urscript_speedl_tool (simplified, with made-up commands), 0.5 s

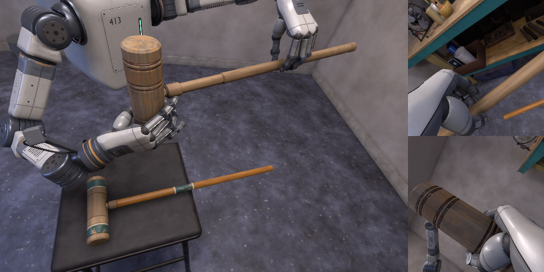R -65 279 347, 38 -32 87, 86 -22 -46, 34, tips 15 27 123, 20 93 127, 4 60 125, -12 74 122, -28 103 103. L 220 240 488, 5 100 0, -45 3 89, 21, tips 15 -27 124, 21 -63 126, 4 -63 125, -13 -62 122, -27 -60 109. Camera 1245, 9 73 68, 99 -12 0

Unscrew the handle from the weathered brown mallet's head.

right: speedl(in_tool([0.000, 0.000, 0.000, 0.00, 0.00, 0.00]), a=5)
right: rq_move(204)
right: set_thumb([0.000, 0.000, 0.000])
right: set_index([0.000, 0.000, 0.000])
right: set_middle([-0.002, -0.003, -0.002])
right: set_ring([0.000, 0.000, 0.000])
right: set_little([0.000, 0.000, 0.000])
left: speedl(in_tool([0.000, -0.004, -0.001, -0.72, 0.01, 0.00]), a=5)
left: rq_move(238)
left: set_thumb([0.000, 0.000, 0.000])
left: set_index([0.000, 0.000, 0.000])
left: set_middle([0.000, 0.000, 0.000])
left: set_ring([0.000, 0.000, 0.000])
left: set_little([0.000, 0.000, 0.000])
